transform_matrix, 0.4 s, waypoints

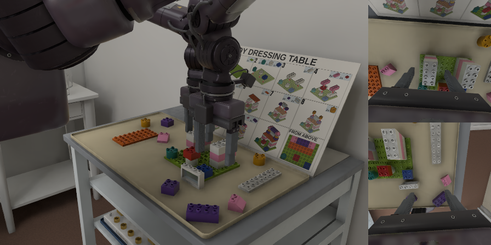R 405 -156 111, 0 0 -100, 4 -100 0, 74. L 528 26 67, 0 0 -100, -3 -100 0, 74. Base. Camera -60 -610 422, 60 72 -35, 77 -64 0
right matrix: 0.999 0.038 0.000 0.405 0.038 -0.999 0.000 -0.156 0.000 0.000 -1.000 0.111; gripper: 0.074
left matrix: 1.000 -0.027 0.001 0.528 -0.027 -1.000 0.004 0.026 0.001 -0.004 -1.000 0.067; gripper: 0.074
base: 0.000 0.000 0.000

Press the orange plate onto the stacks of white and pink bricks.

right matrix: 0.999 0.039 0.001 0.405 0.039 -0.999 0.000 -0.156 0.001 0.000 -1.000 0.111
left matrix: 1.000 -0.027 0.001 0.517 -0.027 -1.000 0.004 0.054 0.001 -0.004 -1.000 0.105
